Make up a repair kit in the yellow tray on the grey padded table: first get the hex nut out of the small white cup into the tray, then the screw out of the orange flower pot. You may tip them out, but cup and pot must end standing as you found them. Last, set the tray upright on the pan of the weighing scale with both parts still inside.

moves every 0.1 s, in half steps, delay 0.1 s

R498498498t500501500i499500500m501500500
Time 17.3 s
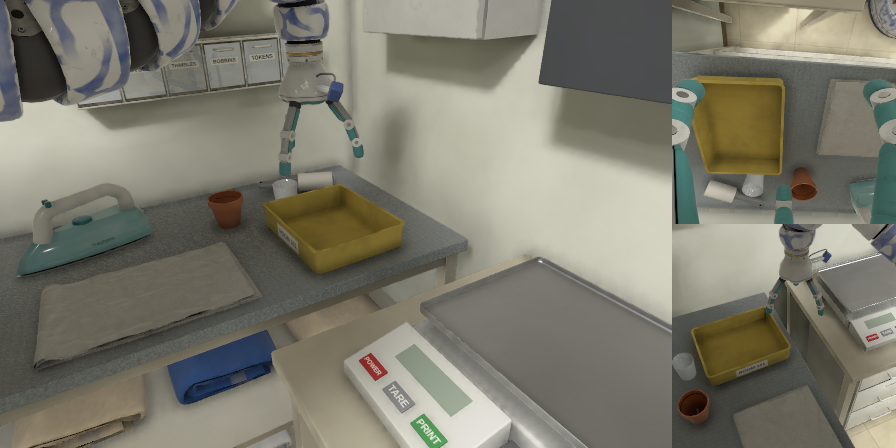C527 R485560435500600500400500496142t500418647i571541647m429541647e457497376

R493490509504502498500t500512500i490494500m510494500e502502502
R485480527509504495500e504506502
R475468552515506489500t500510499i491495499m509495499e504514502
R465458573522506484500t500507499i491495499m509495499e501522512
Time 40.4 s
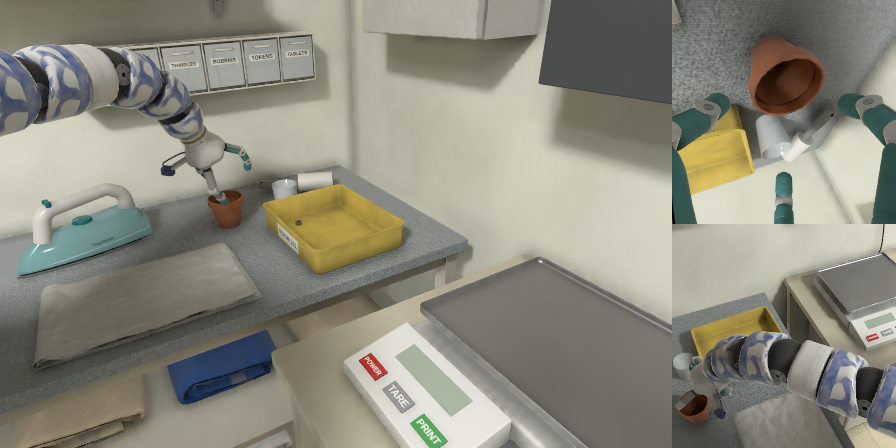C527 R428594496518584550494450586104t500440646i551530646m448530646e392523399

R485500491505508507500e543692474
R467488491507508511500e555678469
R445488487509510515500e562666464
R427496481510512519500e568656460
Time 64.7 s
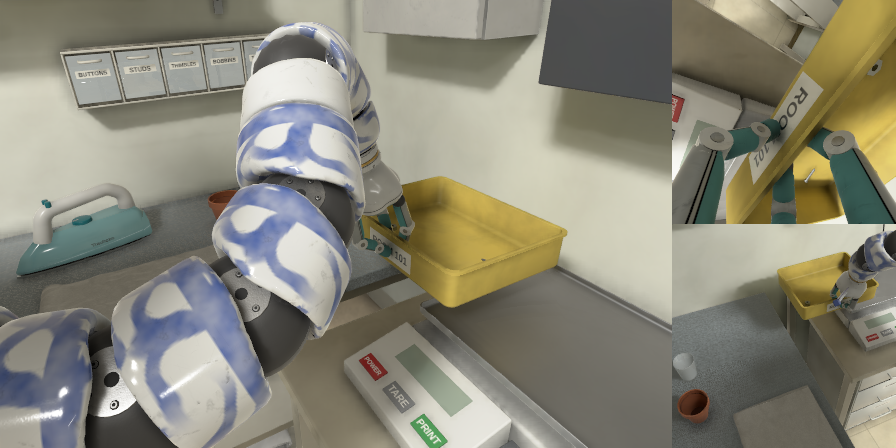C527 R518586397531594517582465546000t500488645i506502645m496502646e491538321

R578496395
R574496399
R572500400500502496500
R574504401
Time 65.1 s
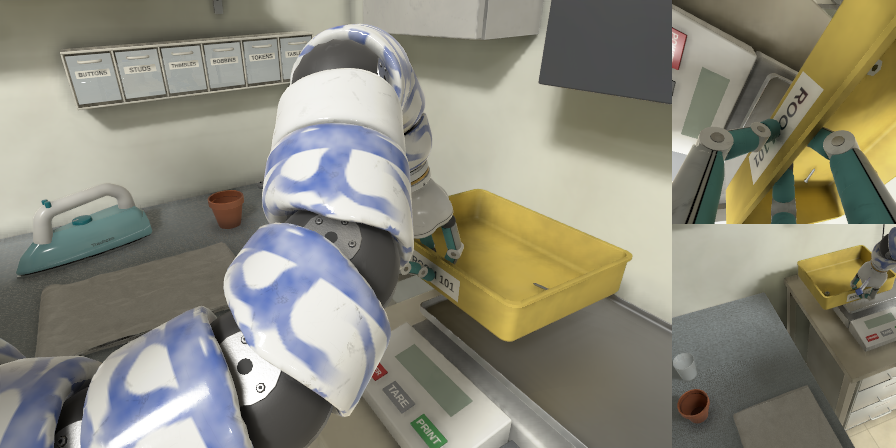C527 R531587380531594516582465545000t500488645i506502645m496502646e497538306

R572512400
R569518404502500496500
R562522413
R551524426
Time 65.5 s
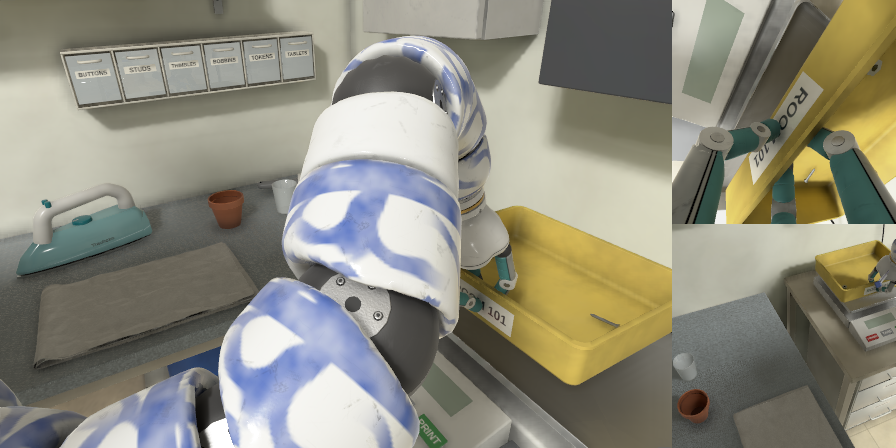C527 R543589364532593516582464545000t500488645i506502645m496502646e500539293

R535520445
Re504564498
Re505560511
Re504556518
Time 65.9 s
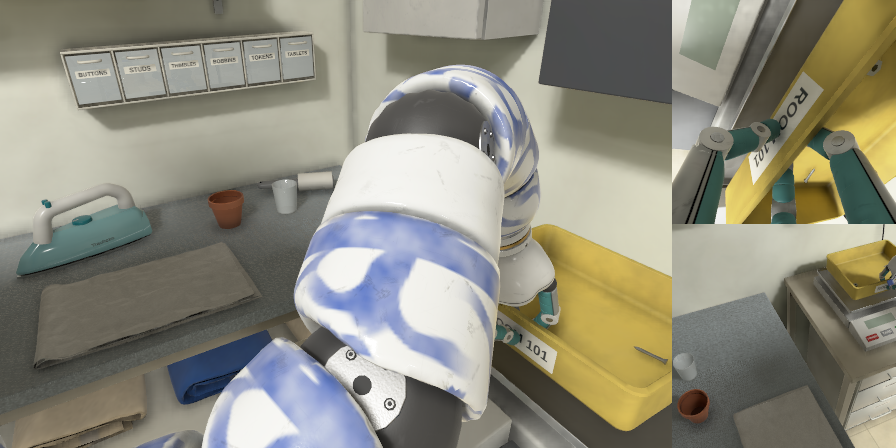C527 R551592354532593517582464544000t500488645i506502645m496502646e500542285

Re506556521
Re506556521
Re506556521
Re506556521
R498496500e506556523
R498498502
Re506556523
Re506556523
Re506554521
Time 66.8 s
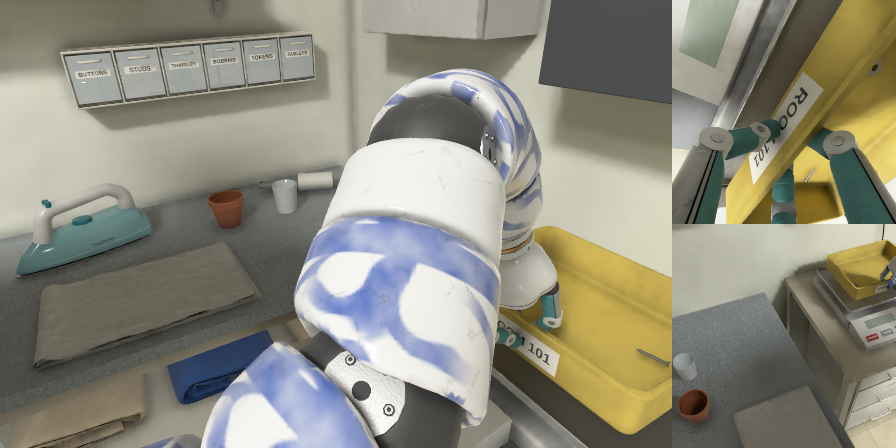C527 R551593354532593517582464544000t500488645i506502645m496502646e500542285

Re506554521
Re506554521
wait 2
R498506498500500496500e500514500
R500516498e496530502
R500526498501500494500
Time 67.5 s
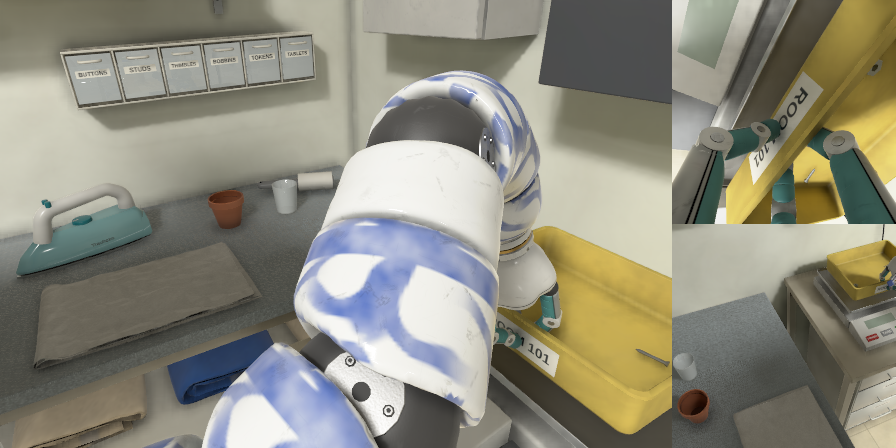C527 R551594354533593516582463545000t500488645i506502645m496502646e500543285

R500530498503500494500
R500532496503500494500e489552505
R502530496503500494500e489556507
R502524498e491548507
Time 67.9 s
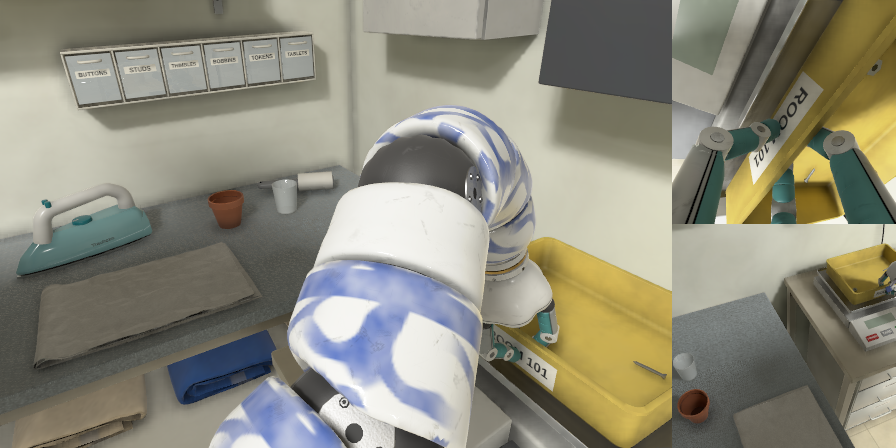C527 R551599354534592516581462544000t500488645i506502645m496502646e498548285

R500516500
hold
R498506500
Rt500520488
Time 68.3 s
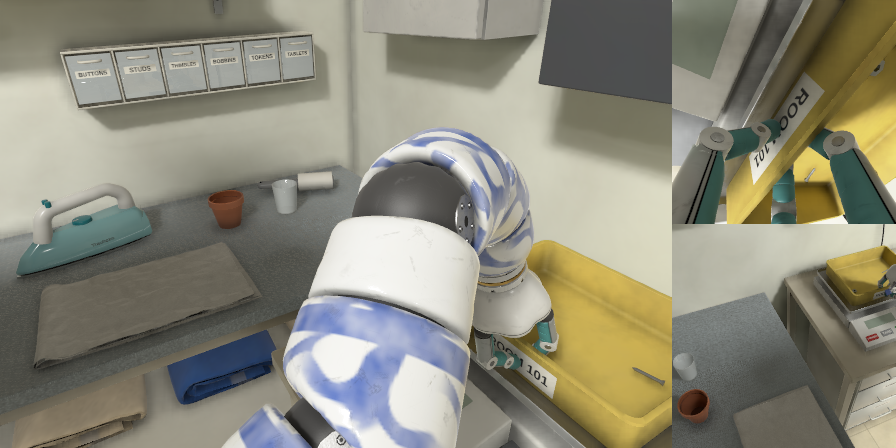C527 R551601354535592517581461544000t500489645i506503645m496502646e497554286

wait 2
R498506500t500517490i477487481m524486480
Rt500506496i491495492m509495491
Rt500493500i509505499m491506499
Rt500488502i515509501m484509501
R498502500500500500500t500486503i517509502m482509502
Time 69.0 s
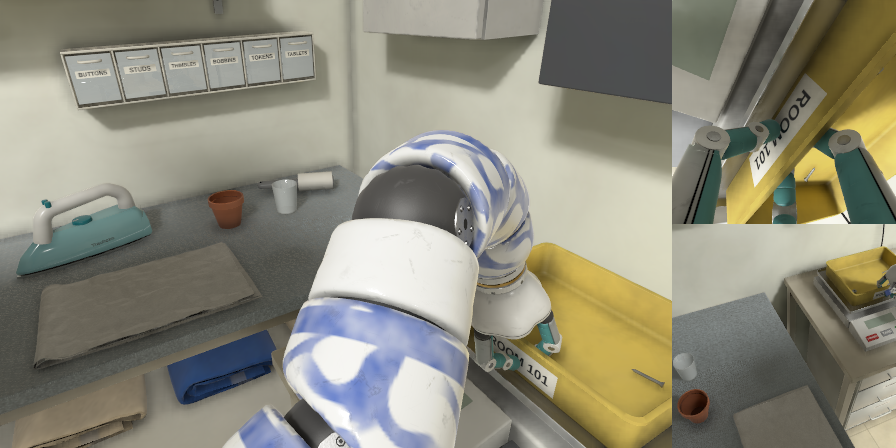C527 R552602354535592517581461544007t500486644i508505644m492505644e497554286

Rt500492502i512506502m488506502
Ri504502501m496502501
hold
R498490498t500490500i504503500m496503500
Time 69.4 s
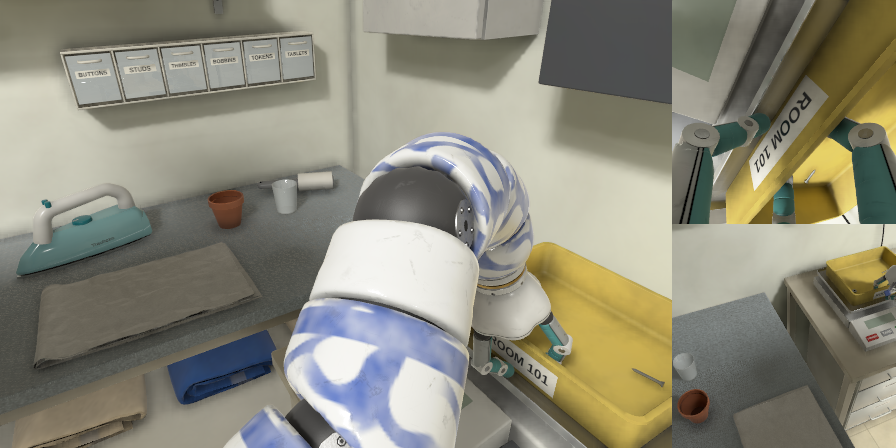C527 R552602354535592517581461544033t500477646i522512646m478512647e497554286

R498476498t500489500
R498456498t500489501
R496436498t500491501m498501500
R494416499t500488500i510506500m489506500
